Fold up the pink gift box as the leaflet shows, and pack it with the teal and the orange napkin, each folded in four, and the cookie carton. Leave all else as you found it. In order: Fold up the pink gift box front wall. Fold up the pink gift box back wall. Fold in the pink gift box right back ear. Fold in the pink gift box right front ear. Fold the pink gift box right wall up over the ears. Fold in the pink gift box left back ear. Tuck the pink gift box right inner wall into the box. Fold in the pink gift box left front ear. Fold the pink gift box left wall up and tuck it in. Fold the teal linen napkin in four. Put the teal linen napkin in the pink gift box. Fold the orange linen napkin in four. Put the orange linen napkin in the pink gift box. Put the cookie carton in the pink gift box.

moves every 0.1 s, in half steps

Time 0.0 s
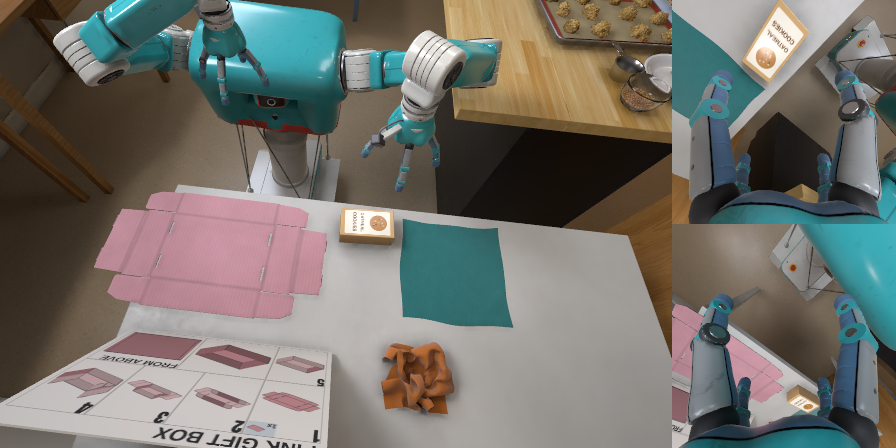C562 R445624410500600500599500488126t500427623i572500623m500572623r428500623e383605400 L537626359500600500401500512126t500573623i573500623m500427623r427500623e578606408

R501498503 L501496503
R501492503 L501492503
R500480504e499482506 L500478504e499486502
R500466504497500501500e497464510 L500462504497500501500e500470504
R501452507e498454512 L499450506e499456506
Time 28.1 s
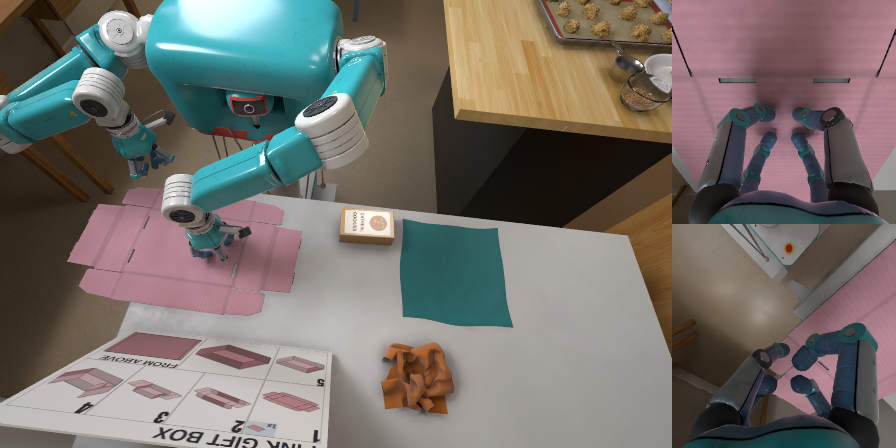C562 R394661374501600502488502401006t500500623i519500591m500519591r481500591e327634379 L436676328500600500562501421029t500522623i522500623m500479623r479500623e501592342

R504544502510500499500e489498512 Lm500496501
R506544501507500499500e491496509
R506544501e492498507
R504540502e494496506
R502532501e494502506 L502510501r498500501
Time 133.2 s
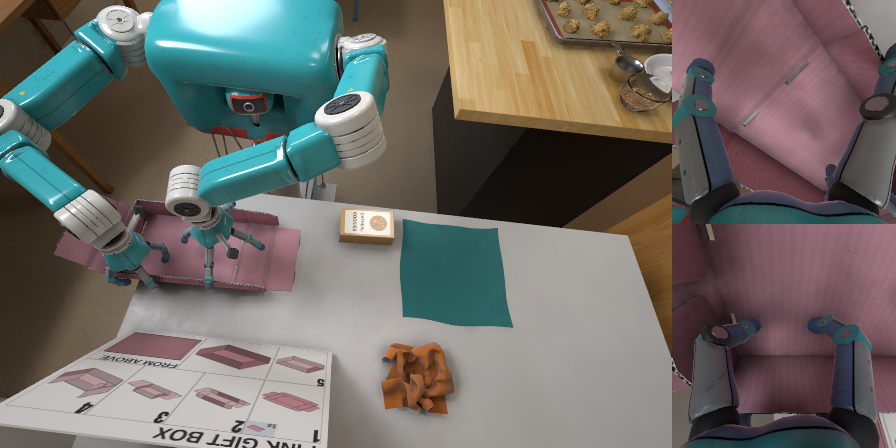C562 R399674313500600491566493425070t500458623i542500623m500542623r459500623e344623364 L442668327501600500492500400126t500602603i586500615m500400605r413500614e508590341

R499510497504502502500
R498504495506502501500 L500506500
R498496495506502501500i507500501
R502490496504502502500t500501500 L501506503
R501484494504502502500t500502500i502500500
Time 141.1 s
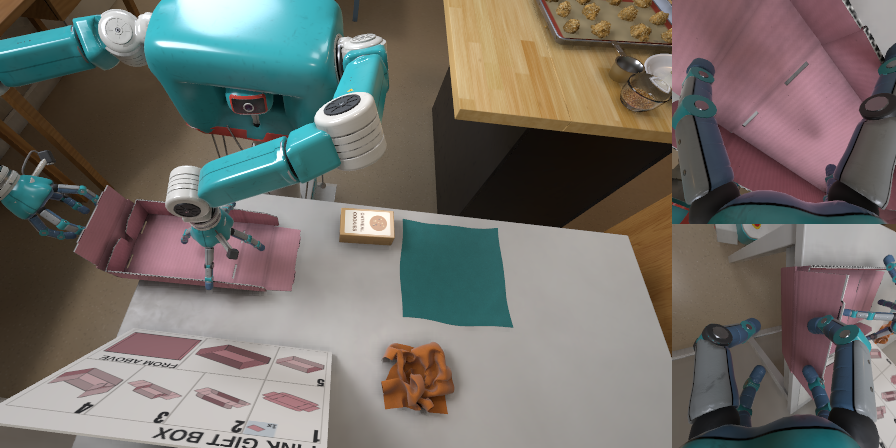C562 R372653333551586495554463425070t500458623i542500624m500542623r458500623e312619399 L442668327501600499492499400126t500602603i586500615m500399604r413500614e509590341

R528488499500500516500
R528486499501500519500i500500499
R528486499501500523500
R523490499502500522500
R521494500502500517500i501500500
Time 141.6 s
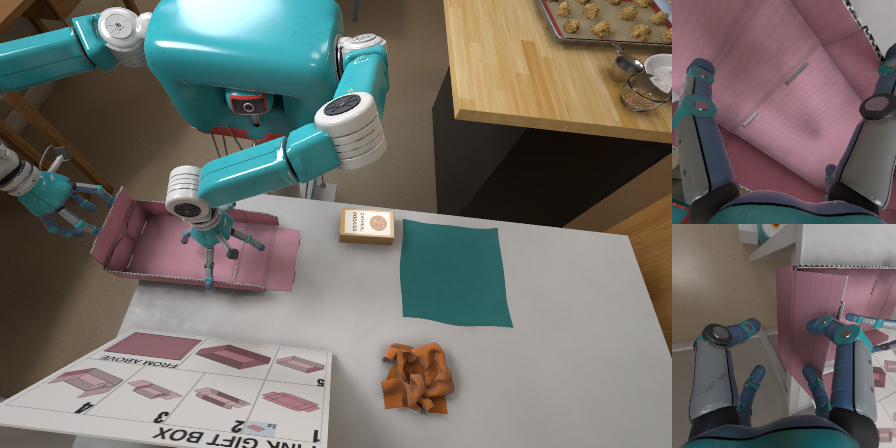C562 R379651333535594496560474424070t500458623i541500623m500541623r458500623e317615390 L442668327501600499492499400126t500602603i586500615m500399604r413500614e509590341

R519494499501500514500
R518494501501500514500
R518496501500500516500i501500501
R516498500500500516500
R516500500503500515500m500501500e520486475
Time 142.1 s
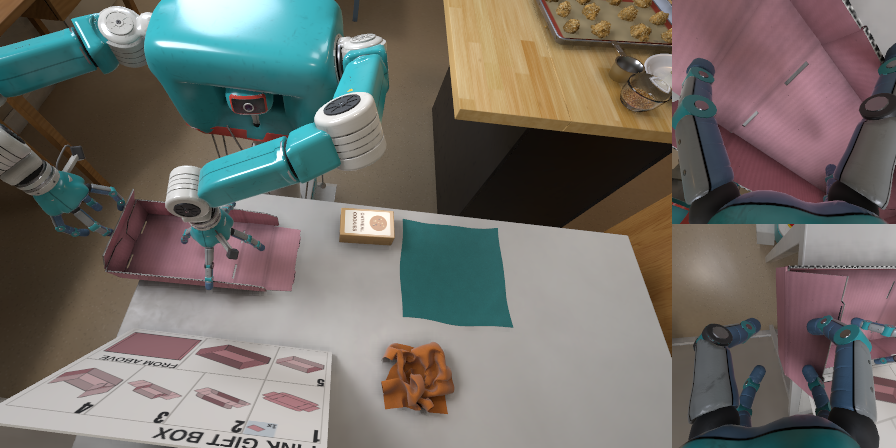C562 R383651333521598497563484424069t500458623i541500623m500541623r458500623e322613383 L442668327501600499492499400126t500602603i586500615m500399604r413500614e509590341

R516500500501500514500
R516502500500500516500i502500501
R518502501500500516500
R516504500500500516500
R516506500501500514500i503500500
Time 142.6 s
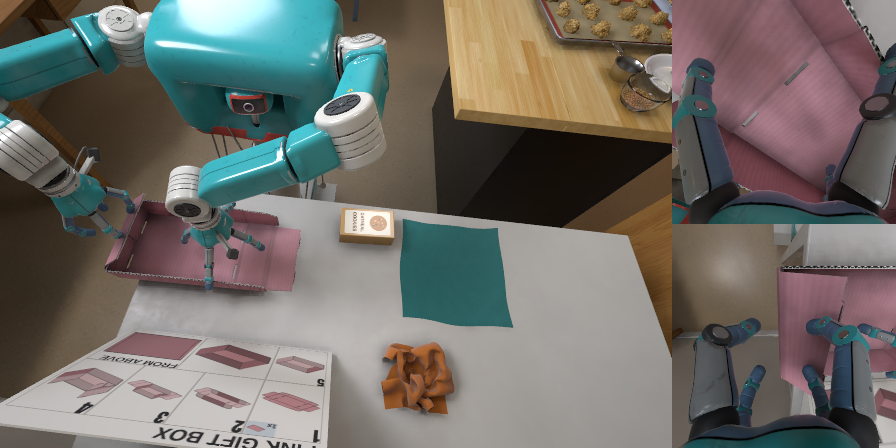C562 R386652332508600498565493424070t500458623i540500623m500541623r458500623e328611377 L442668327501600499492499400126t500602603i586500615m500399604r413500614e509590341

R514506499502502513500i504500500
R514508499501500510500
R512510499500500504500i505500500
R509510500
R506506501
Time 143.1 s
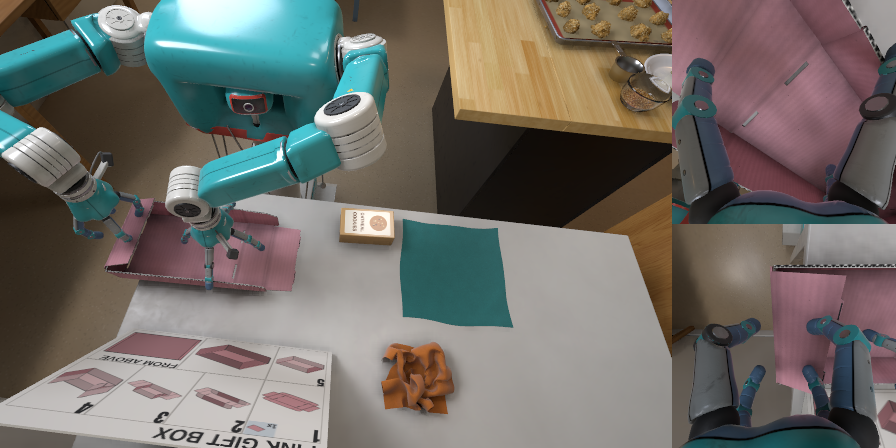C562 R389654332500600499565499424070t500458623i541500623m500541623r458500623e331611373 L442668327501600499492499400126t500602603i586500615m500399604r413500614e509590341

hold
hold
Ri505500501
R502500501
R504504500
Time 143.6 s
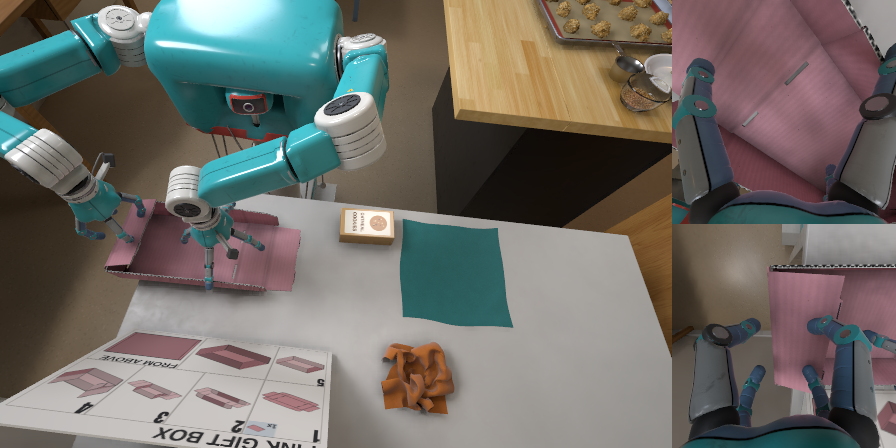C562 R390655332500600499565499424070t500458623i541500623m500542623r458500623e332612373 L442668327501600499492499400126t500602603i586500615m500399604r413500614e509590341

R504508500i505500500
R504510500
R506512501
R506512501
R502512501
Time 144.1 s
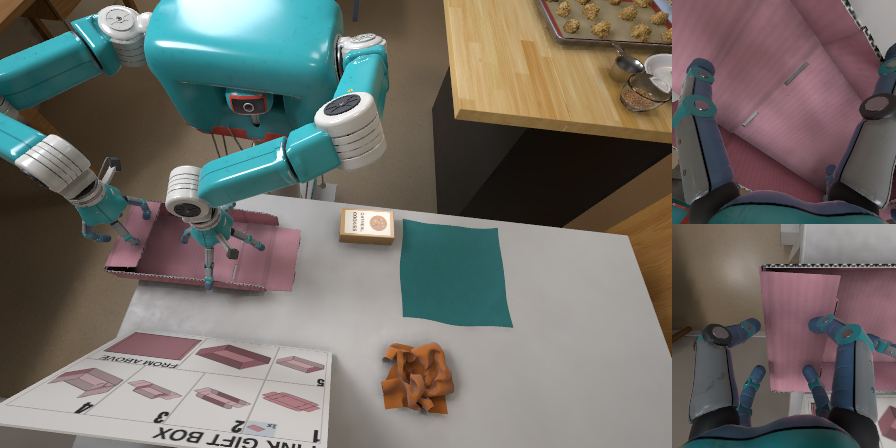C562 R391658332500600499565499424070t500458623i543500623m500542623r458500623e332613372 L442668327501600499492500400126t500602603i586500615m500399604r413500614e509590341

R502512501
R502512501i502500501
R500512500
R500512500i501500501 Lt500495504i496500501m500509507r504500502
R499512502
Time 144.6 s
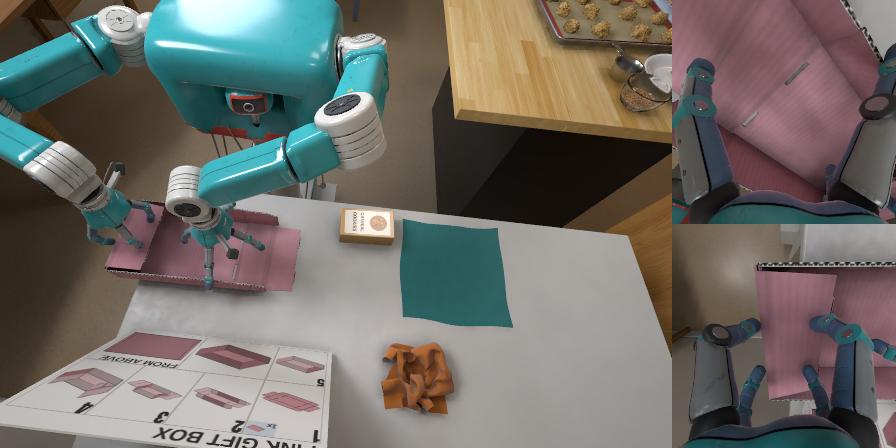C562 R391662332500600499565499424070t500458623i544500623m500542623r458500623e332615372 L442668327501600500492500400126t500601603i585500616m500400604r414500615e508590341

R497512501i500500501
R496512500i499500500
R497510501
L501508503
Ri498500500
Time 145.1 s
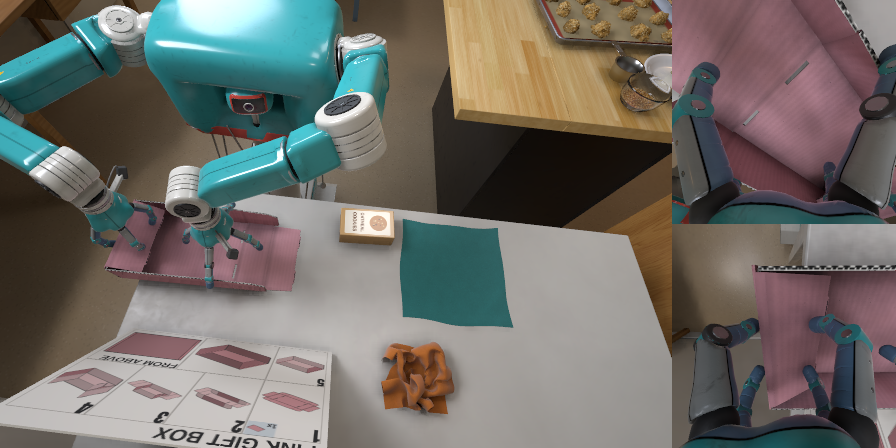C562 R391665332500600499565499424070t500458623i543500623m500542623r458500623e332617373 L442668327501600500492500400126t500599605i582500616m500402606r417500616e509590341

Lt500498502m500508506
Ri498500500m500499500
R498500499t500503500i496500500m500497500r503500501
R499504502t500504499i495500499m500495499r504500500
R500508504t500508498i488500498m500488498r511500498
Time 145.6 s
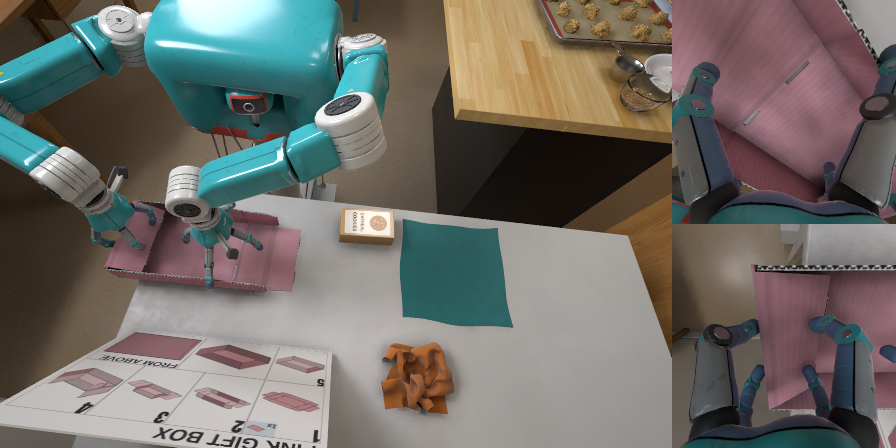C562 R391665332500600499565499424069t500460623i543500623m500542623r459500623e332617373 L442668327501600500492500400126t500599605i582500616m500402607r417500616e509590341

R498508504t500513497i480500496m500480496r519500496
R495508502t500517496i475500494m500475493r524500493
R495508502t500515496i482500495m500481495
R499508502t500517495i486500496m500484495r523500492
R501506503i493499499m499492499
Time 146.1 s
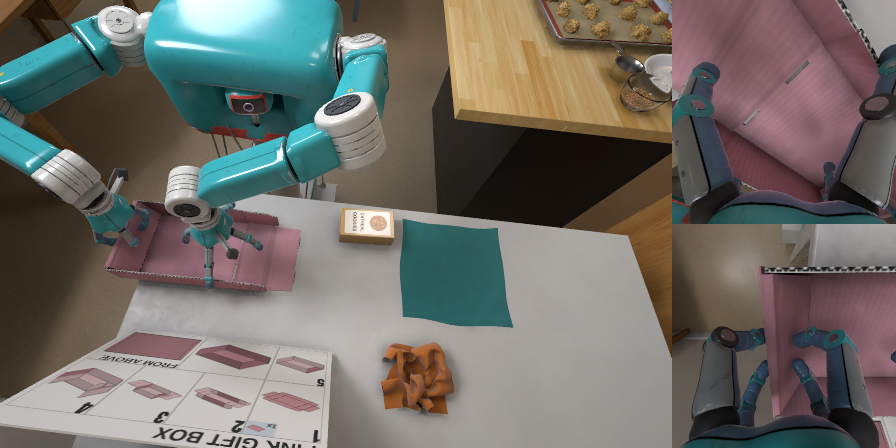C562 R389667332500600499564499423035t500473621i521500618m500521619r473500620e331618374 L442668327501600500492501400126t500599605i582500616m500402607r417500616e509590341

R501506503i496499500m499494499r517499494
R502506501t500509497i498498500m498495499r515499495
R504506502t500506498i500498500m498497499r511498496
Rt500502499i503498501m498500500r506498498
Rt500501500i506498502m498503501r504498499
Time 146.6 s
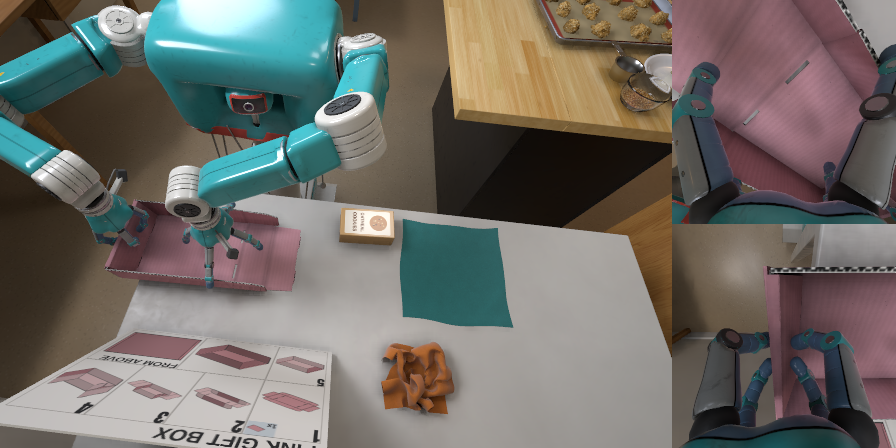C562 R389668332500600498564499424028t500477620i519500619m500519619r478500620e330619374 L442668327501600500492501400126t500599605i582500616m500402607r417500616e509590341

Rt500500501i502500501m498505502r502497500
R504504500i501500500m498505502r503497499
Rt500501500i498500499m498501501r504497499 Lt500497503m500506505
Rt500501500i499500500m500497499r502496500
Rr502496501
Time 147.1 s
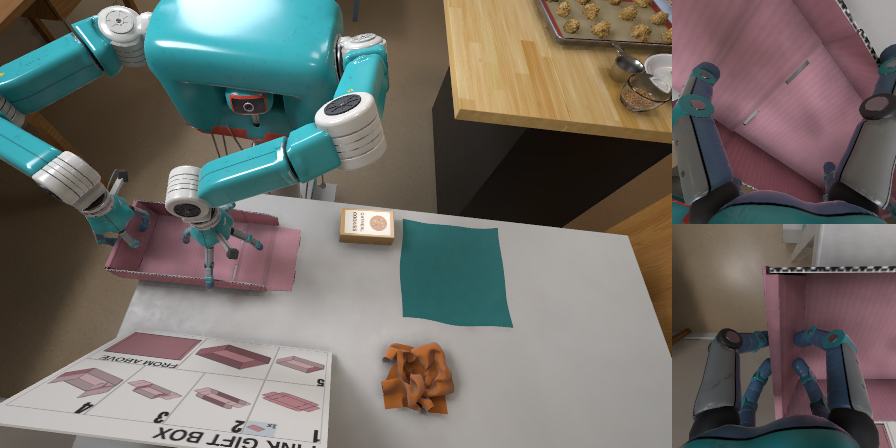C562 R389668332500600499564499423034t500476621i523500620m500523621r477500620e330619374 L442668327501600501492501400126t500599605i582500616m500402607r417500616e509590341

R502502501t500506497i491500496m500489495r509496497
Rt500509495i486500494m500485493r514496494
R499502502t500514495i482500492m500481492r519496492
R499502502i485500494r518496493
R496504503i484500494r519500492
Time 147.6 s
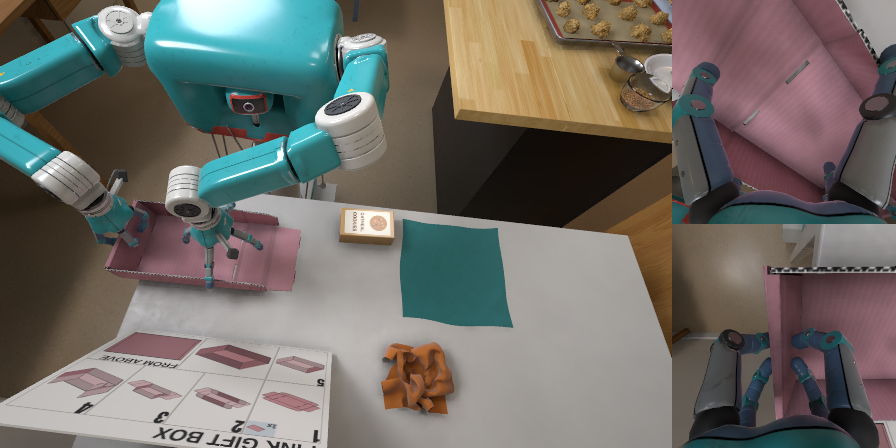C562 R388668332500600498564499424028t500479621i520500619m500520620r478500620e330619374 L442668327501600500492501400126t500599605i582500616m500402607r417500616e509590341

R495504502i484500493
R495506502m500483492
R495506502
hold
R495508502
hold
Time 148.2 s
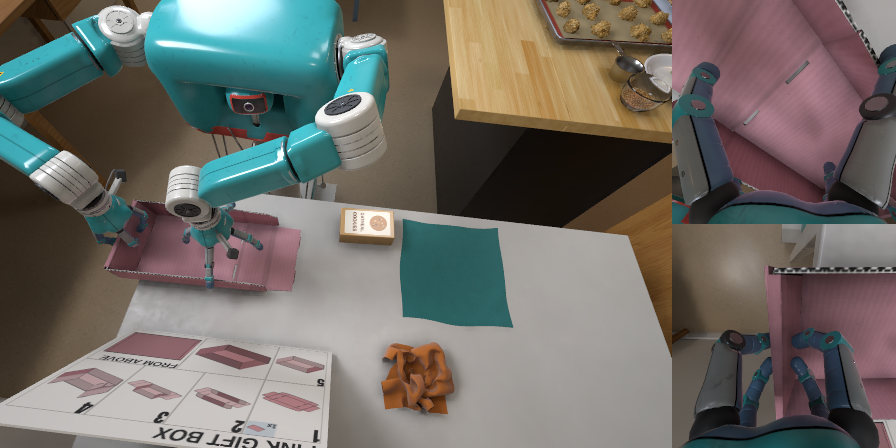C562 R388668332501600498565498424027t500479621i520500620m500520620r479500620e330619375 L442668327501600500492500400126t500599605i582500616m500402607r417500616e509590341

hold
Lm500505504
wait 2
R495506502t500513493i481500490m500480489r521500489
R495504502t500515493i479500489m500478488r523500488
R496500503t500515492r523500487
R496498503
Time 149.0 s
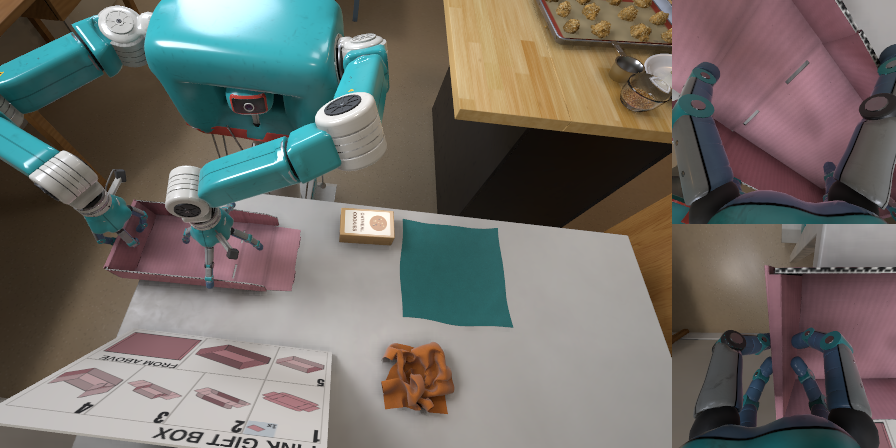C562 R388668332501600499564498424027t500480621i520500620m500520620r480500620e329619375 L442668327501600501492501400126t500599605i582500616m500402607r417500616e509590341

Ri479500488
R497496501
Rm500478487
R495496502
hold
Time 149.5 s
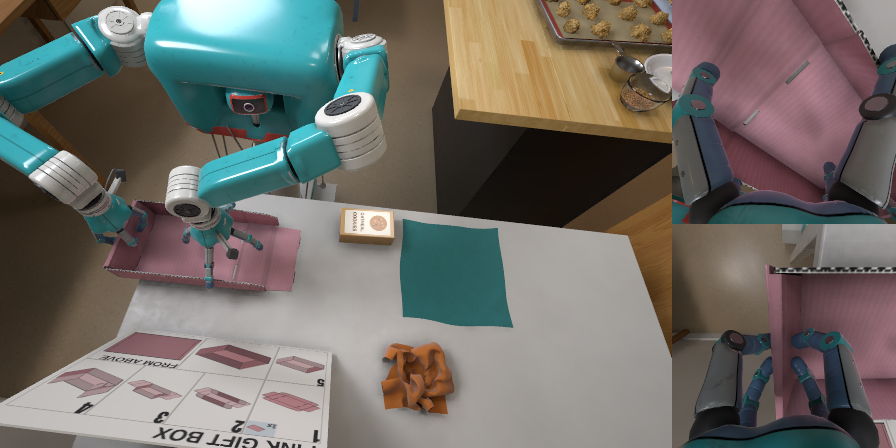C562 R388668333501600499565499424026t500480620i520500620m500520620r480500620e329619375 L442668327501600500492501400126t500599605i582500616m500402607r417500616e509590341

hold
hold
R497496501499500497500
R497496501498500492500
R497496501498500487500 Lt500496503m500504503
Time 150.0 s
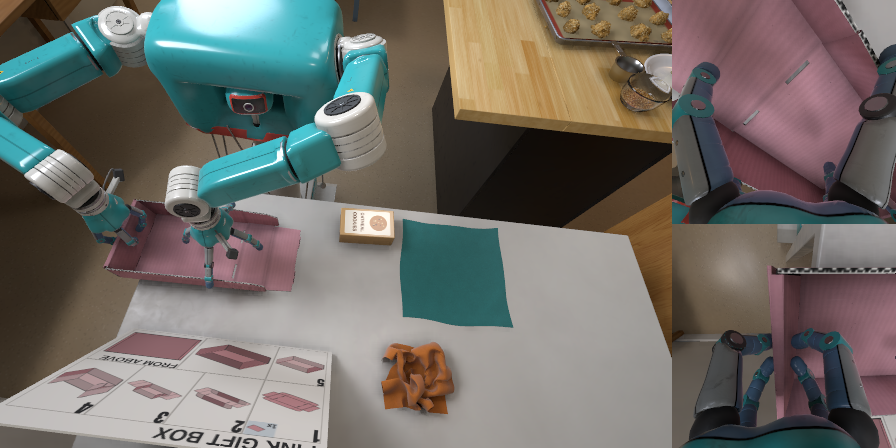C562 R388668333505600498564495424025t500480620i519500620m500519620r480500620e328619376 L442668327501600500492500400126t500599605i582500616m500402607r417500616e509590341

R497496501500500487500
R497496501500500487500
R497496501498500487500t500508496i488500494m500487493r515500493
R497496501498498487500t500507497i489500495m500488494r514500494
R497496501499498486500
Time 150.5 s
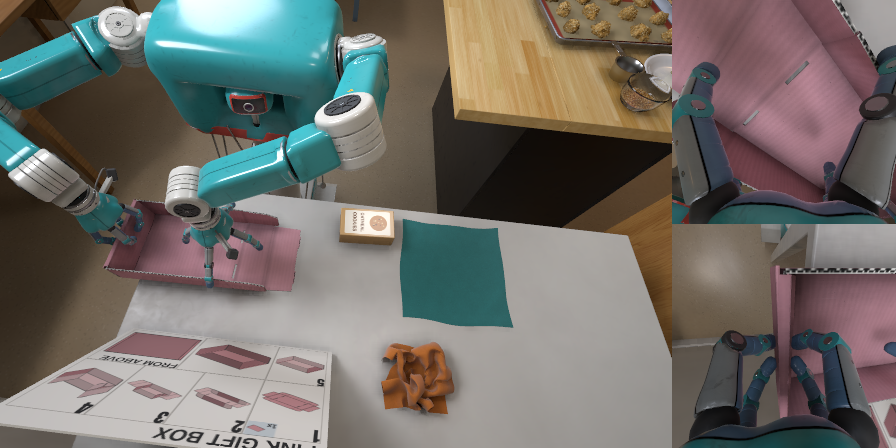C562 R388668333516599497563487424023t500481620i518500620m500518620r480500620e324621381 L442668327501600500492500400126t500598606i582500616m500402607r417500616e509590341

R497496501499500486500t500508497i488500494m500486493r516500493
R497496501499500486500t500510495i485500491m500484491r518500491
R497496501499500486500t500506497i489500494m500488494r514500494
R497496501500500487500
R497496501500500491500t500506497i487500493m500486492r515500493 Lm500505504
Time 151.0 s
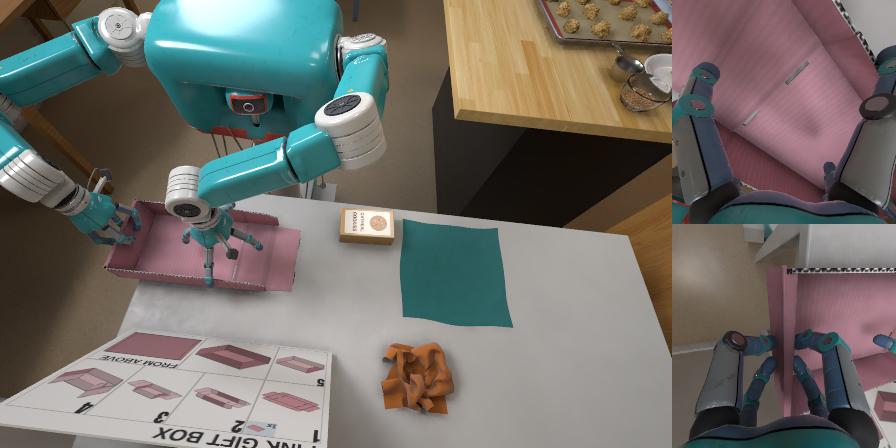C562 R387668333529596496561478424022t500482620i518500620m500518620r481500620e321623385 L442668327501600500492500400126t500597606i582500616m500402607r417500616e509590341

hold
hold
R504496502501498507500i489500494m500488493r513500494
R506498501501498514500t500502499i496500498m500496498r504500498
R509498500503500520500t500499500i501500500m500501500r499500500
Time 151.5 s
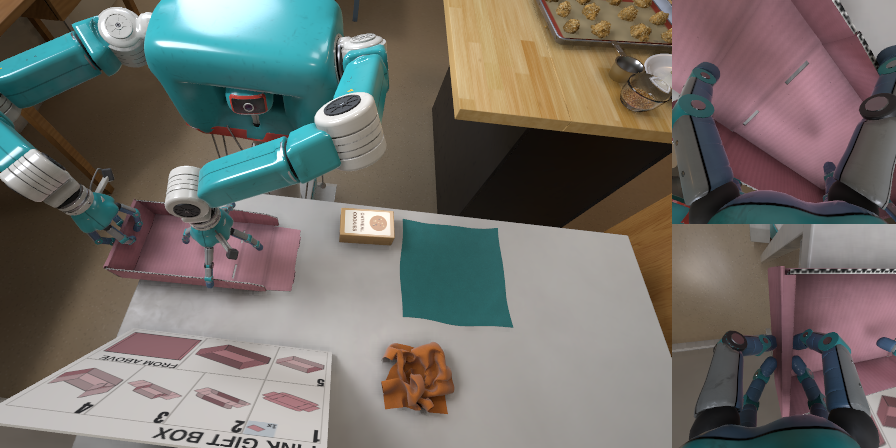C562 R387668333523597496562483424023t500482620i518500620m500518620r480500620e322622383 L442668327501600500492500400126t500597606i582500616m500402607r417500616e509590341

R511498501502500522500t500498500i503500500m500503500r498500500
R512502499502500522500t500497500i504500500m500504500r497500500
R511506501502500522500t500497500i505500501m500505501r496500500 Lt500498502m500506504
R511510501502500522500t500497500e526490473
R508512502503500520500i503500500m500503500r497500500
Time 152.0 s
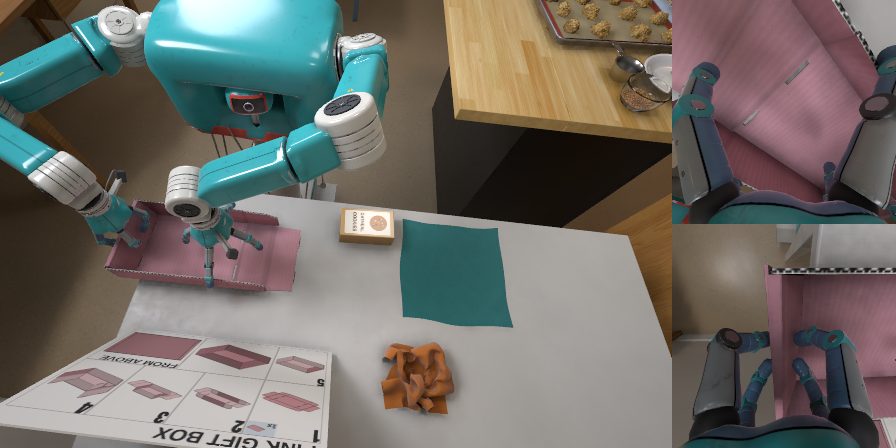C562 R389670332502600498564497424034t500476620i523500621m500523621r475500620e329620376 L442668327501600500492500400126t500598606i582500616m500402607r417500616e509590341

R506512501503500520500i502500500m500502500
R505514503501500519500
R504512502500500516500
R504510502501500514500
R502510501501500514500t500502499i499500500r501500500
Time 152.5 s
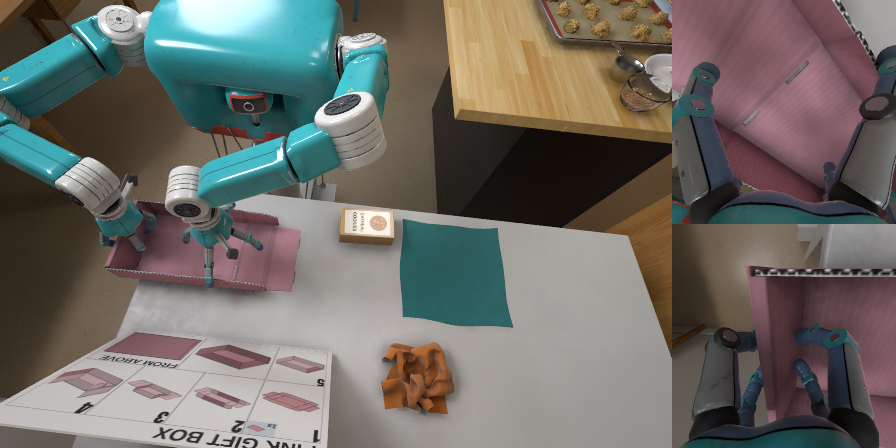C562 R389672332487599499564508424038t500474620i526500621m500526621r473500620e334619371 L442668327501600500492500400126t500598605i582500616m500402607r417500616e509590341

R502510501502500513500t500503499i498500500m500499500
R502510501502502508500m500498500
R499512502t500505499i497500500r502500500 Lt500497503i499500501m500507506r502500501
R499512502i496500500m500497500r503500500
Rt500506499
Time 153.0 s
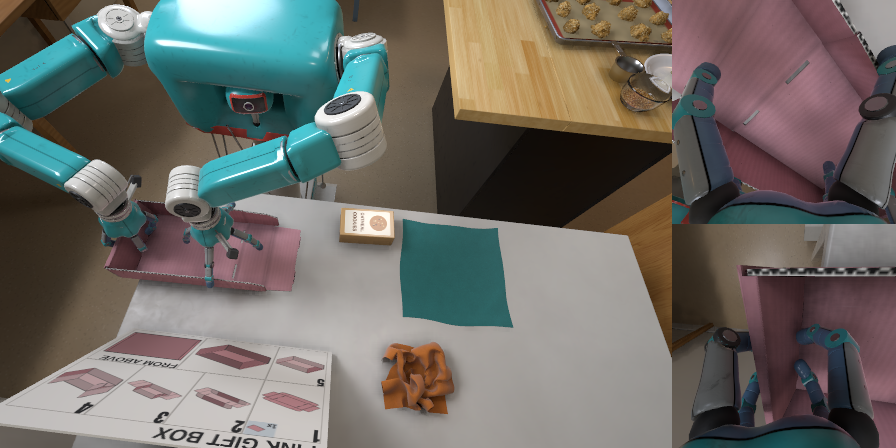C562 R389672332483599500563511423039t500474621i526500621m500526621r473500621e337619369 L442668327501600500492500400126t500598606i581500617m500403608r418500617e508590341

Ri495500500m500496500r504500500
Rt500507498
Ri494500499r505500499
R499508502t500508498m500495500r505500499
R499506502i493500499
R499504502501500498500t500509497i493500498m500494499
R499502502501500494500t500503500i496500499m500496500r503500500
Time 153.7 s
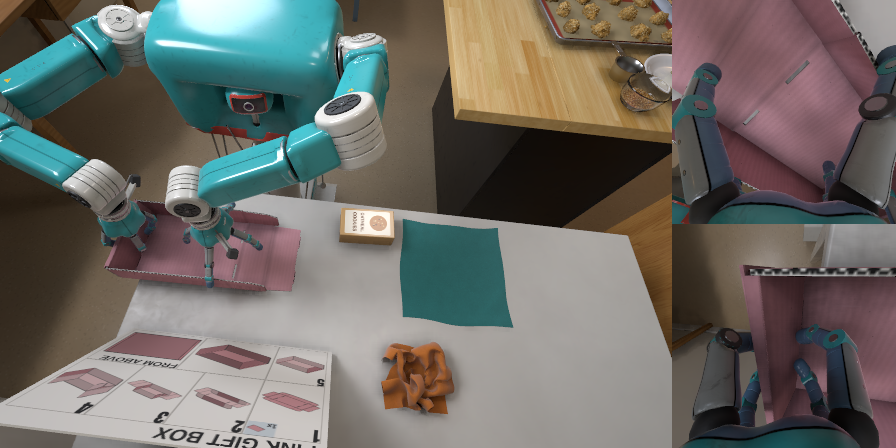C562 R389672332484599500564510424037t500475621i526500622m500526622r474500621e336619369 L442668327501600501492501400126t500598606i581500617m500403608r418500617e508590341

R499502502499500488500t500509497i484500494m500485494r515500495
R499500502498500487500t500517493i473500487m500473487r526500488
R497500501500500487500t500521490i470500483m500470482r530500484
R497500501500500487500i475500485m500474485
R499500502499500486500t500518490i483500490m500482490
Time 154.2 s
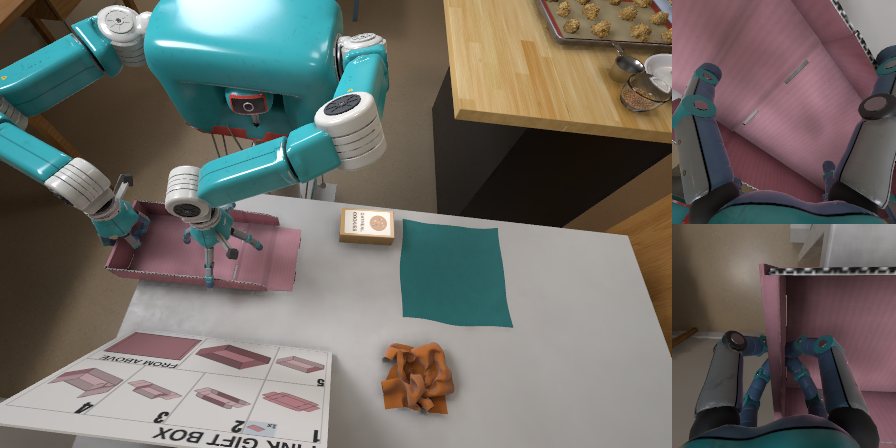C562 R388672332496600499564502423013t500483619i509500615m500509615r483500619e332620373 L442668327501600501492501400126t500598606i581500617m500403607r418500617e509590341

R501498503497500485500t500516492i485500492m500484492r524500486
R501498503499500486500m500484491
R499498502500498484500
R499500502500498484500i484500490r525500485
R499500502500498487500
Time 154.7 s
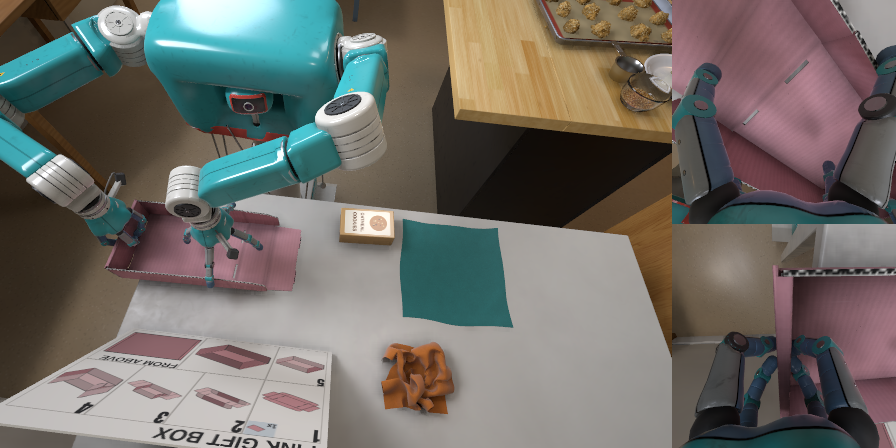C562 R388672333508600497564493423012t500484620i509500617m500509617r483500620e327621378 L442668327501600501492501400126t500598606i581500617m500403608r418500617e509590341

R499502502
R499502502
Ri483500488m500483488
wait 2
R499502502501500503500
R499502502501500510500
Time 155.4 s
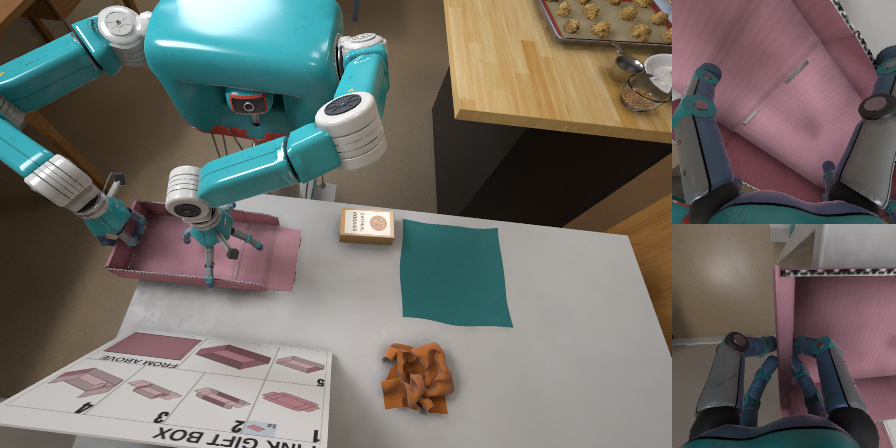C562 R388672333509600497564492423012t500484620i509500617m500509617r483500620e326621378 L442668327501600501492501400126t500598606i581500617m500403608r418500617e509590341

R501504503502498513500
R501504503502498513500
R499506502501500514500
R499506502503500515500
R499506502503500515500
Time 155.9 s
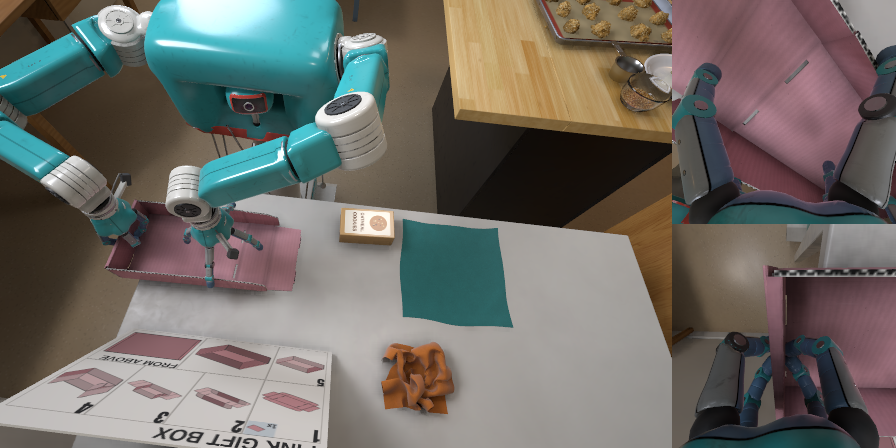C562 R388672332496600499564502424012t500483620i509500617m500509617r483500620e330620374 L442668327501600501492501400126t500598606i581500617m500403608r418500617e509590341

R499506502501500514500
R499508502501500514500
R499508502504500514500
R499508502501500510500t500516490i484500489m500484489
hold
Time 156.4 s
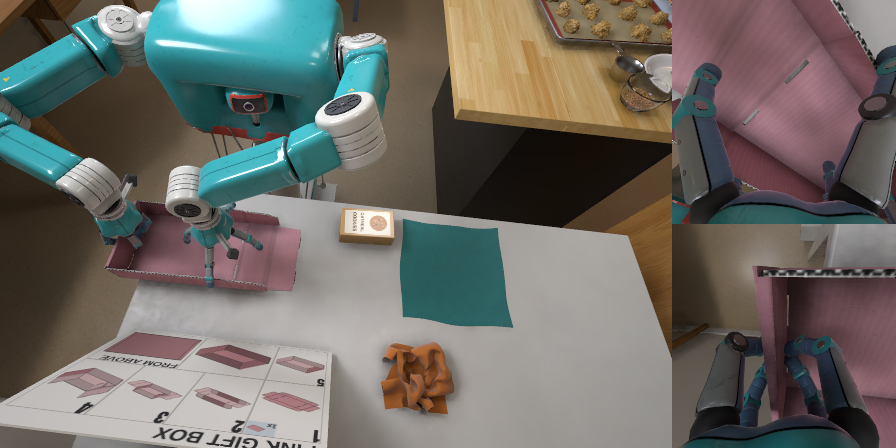C562 R388672332486599499564508424013t500483620i509500616m500509616r483500620e334619371 L442668327501600501492501400126t500598606i581500617m500403608r418500617e509590341

hold
Rt500514492i488500493m500487493r522500487
R499506502504500502500t500510494i492500496m500492496r517500490
Rt500507496i496500499m500496499r513500493
Rt500506497i499500500m500499500r510500495
Rt500504498i501500501m500501501r508500496
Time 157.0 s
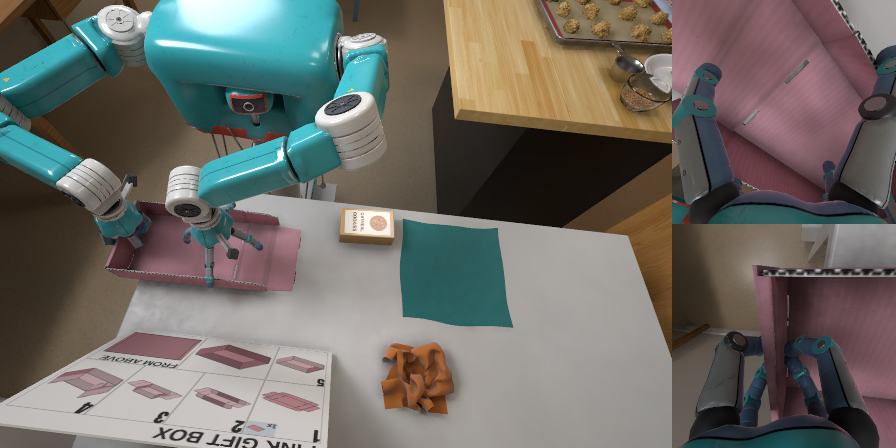C562 R388672332486599500564509424013t500482620i509500617m500509617r483500621e335619371 L442668327501600501492501400126t500598606i581500617m500403608r418500617e509590341

Rt500503499i503500502m500502502r507500497
R499508502m500502502r505500498
R499506502500500500500t500501499r503500498
R501506503r502500499
Rt500499500
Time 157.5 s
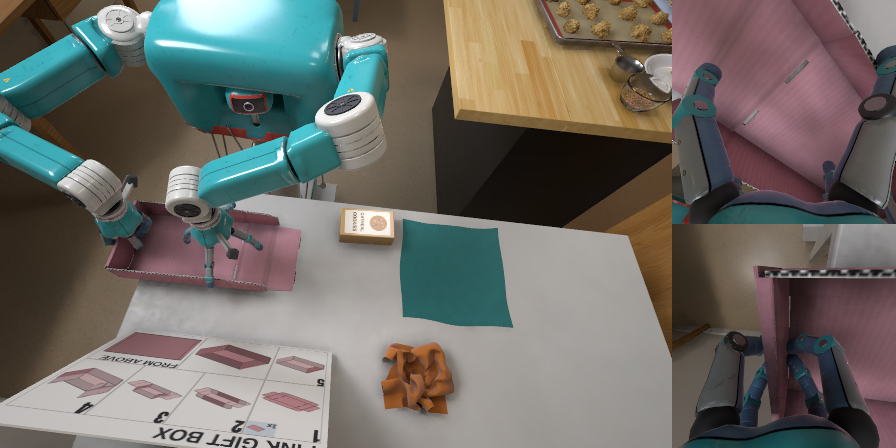C562 R388673333485599499564509424016t500483620i512500618m500512619r483500620e334620371 L442668327501600501492501400126t500598606i581500617m500403608r418500617e509590341

Rr501500500
Rm501500500
Ri501500501m501500500r500500501
Rm501500499
Rt500502500i499500500m501498499r503500500
Rm501497499
Rt500501500m501498499r503500499
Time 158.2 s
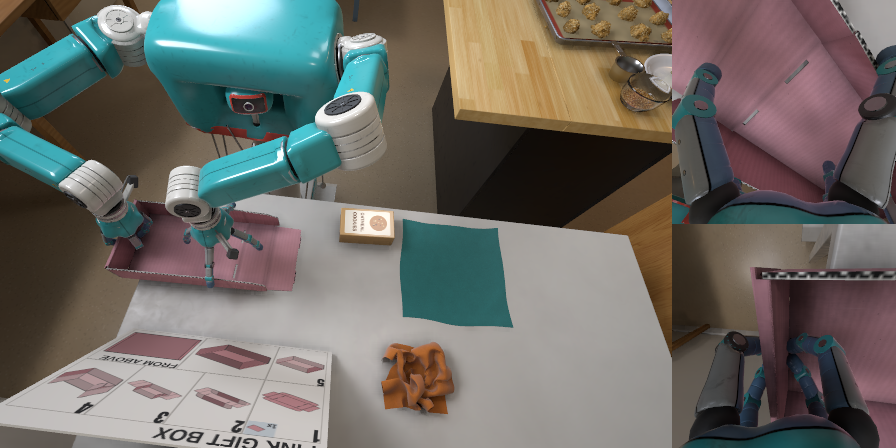C562 R388673333485599500564509424016t500482620i512500619m500512619r483500621e335620371 L442668327501600501492501400126t500598606i581500617m500403608r418500617e509590341

R500500500500500496500i499500500m500499500r501500500
R497498501499500493500t500499500i501500500m500501500r499500500
R497498501500500491500t500497500i503500500m500503500r497500500
R497498501500500491500i503500500m500503500r496500500
Rr497500500
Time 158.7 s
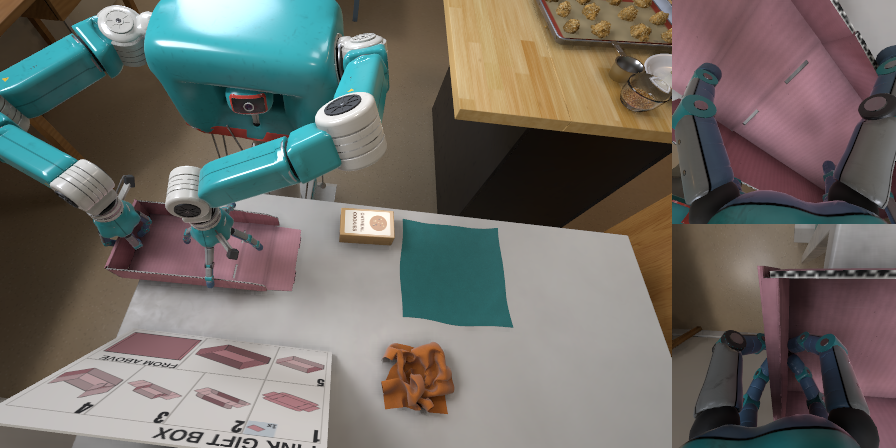C562 R387673333492600499564505424021t500480621i515500619m500514619r480500621e332620373 L442668327501600501492501400126t500598606i581500617m500403608r418500617e509590341

R499496502499500497500t500500499
Rt500501500
R500498500t500499501i505500502m500505502r498500501
Rt500496502i508500503m500507503r497500501
Rt500495502i508500503m500508503r496500501
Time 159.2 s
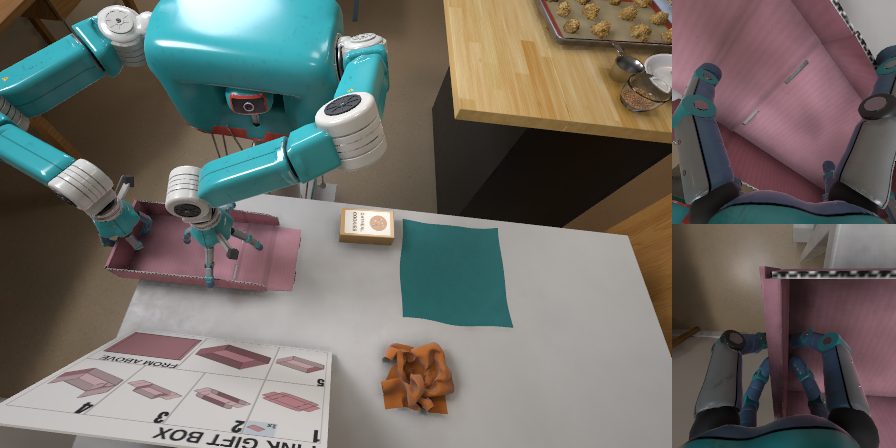C562 R388673333493600499564504424029t500478622i520500621m500520621r477500622e332621373 L442668327501600501492501400126t500598606i581500617m500403608r418500617e509590341

R500496500i507500502m500507502r497500501
R500492500500500496500
R498486499499500493500t500498501i503500501m500503501r498500501
R497484501499500490500m500502501
R497484501499500490500
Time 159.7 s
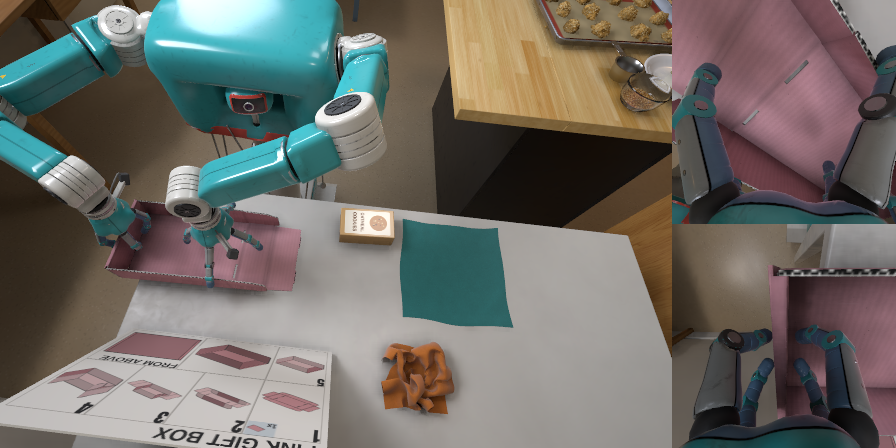C562 R387671333498600499565500424038t500474623i526500623m500525623r474500623e330620374 L442668327501600500492501400126t500597606i581500617m500403608r418500617e509590341

R497480501
R500474500
R502470501
R500470500 Lt500498502m500508505
R499472502
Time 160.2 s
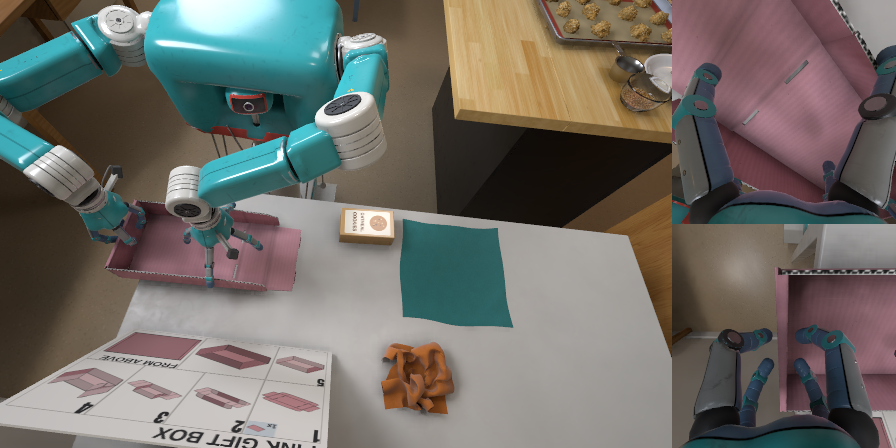C562 R387665333500600498565499424039t500474623i526500623m500526623r474500623e329617375 L442668327501600500492501400126t500598606i581500617m500403607r418500617e509590341

R500472500e501482498
R500472500e500478500
R497474501e499482502
R495480502e499490502
R490488501
